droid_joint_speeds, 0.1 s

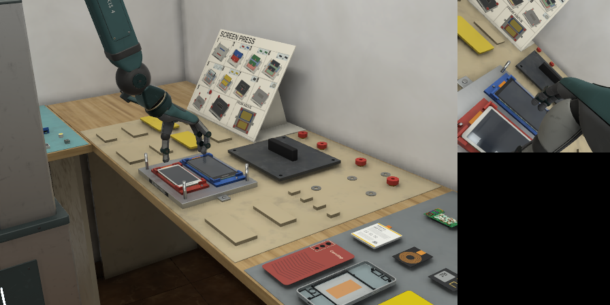R joints 91 37 127 -22 0, 68 -481 81, 0 -2 -100, -1 -100 2, 81, tips 15 -1 125, 21 95 126, 4 95 125. Torso joints 689. Base. Camera -1071 80 568, 80 -48 -36, -53 -85 -3

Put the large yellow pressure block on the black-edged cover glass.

[-0.03, 0.30, -0.79, 0.49, 0.02, 0.15, 0.000, 0.000, 0.000, 0.000, 0.000, 0.000, 0.000, 0.000, 0.000, 0.001, 0.000, 0.000, 0.00]
